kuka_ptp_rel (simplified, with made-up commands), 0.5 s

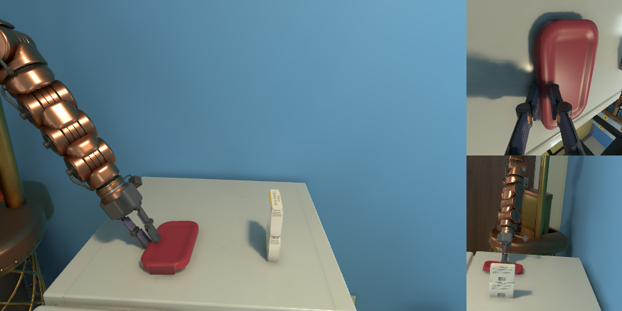R joints -54 7 -4 31 52 1 45, 379 446 938, 36 40 -84, 49 69 53, 15. Torso joints 578. Camera 969 271 1359, -77 53 -34, 56 83 2

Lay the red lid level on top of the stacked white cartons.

PTP_REL {A1 2.69, A2 -0.95, A3 -4.88, A4 -0.99, A5 2.23, A6 3.29, A7 3.51}
GRIP(10.3)
